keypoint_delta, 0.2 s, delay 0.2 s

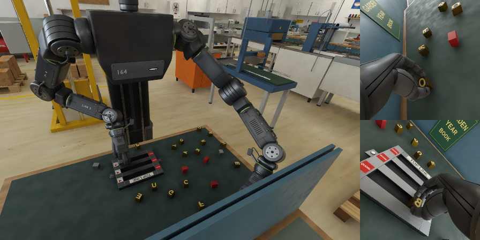R -214 582 558, 1 100 0, 47 0 -88, 19, tips 13 23 104, 20 55 105, 5 55 105, -8 35 48, -18 34 44. L 277 589 396, 0 100 0, 75 0 66, 20, tips 12 -22 104, 20 -54 106, 5 -54 105, -8 -34 54, -18 -33 49. Base. Camera 1474, 3 54 84, 100 -5 0

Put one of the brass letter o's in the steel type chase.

R496502501510501483496500509t501515495i499492498m499494498r500500500l500500500 L500481500488500489512500510t502486496i499510497m500508497r500500497l501500497 B500500500
